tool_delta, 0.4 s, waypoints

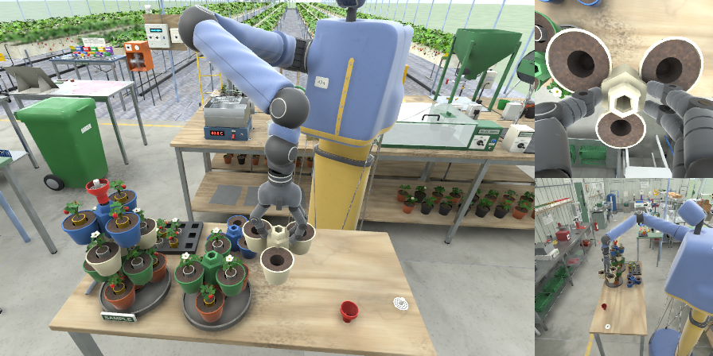R 35 561 583, 1 100 -1, 100 -1 -7, 56, tips 0 -40 176, 15 39 178, -15 39 178. Base. Camera 895, 0 54 84, 100 -1 0

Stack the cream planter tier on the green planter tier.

R502395449500500500485t500524493i500480495m500480495 B500500500
